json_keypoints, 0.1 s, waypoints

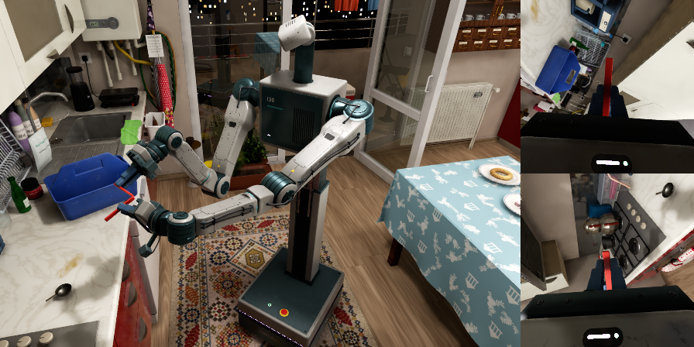R 742 -256 403, 91 -14 -40, -40 4 -92, 10. L 801 -179 380, 7 -99 -7, 39 -4 92, 11. Camera 1266 576 1012, -71 -45 -54, -54 84 0
{"right": {"points": [633.1, -239.9, 450.9, 747.8, -256.9, 416.5, 735.6, -255.6, 388.7]}, "left": {"points": [792.3, -59.8, 388.3, 807.2, -179.8, 394.0, 795.1, -178.7, 365.7]}}

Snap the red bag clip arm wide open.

{"right": {"points": [627.9, -222.1, 454.1, 738.2, -251.4, 415.9, 730.3, -250.4, 397.5]}, "left": {"points": [792.7, -60.5, 389.0, 805.2, -180.3, 388.4, 797.0, -179.3, 369.6]}}
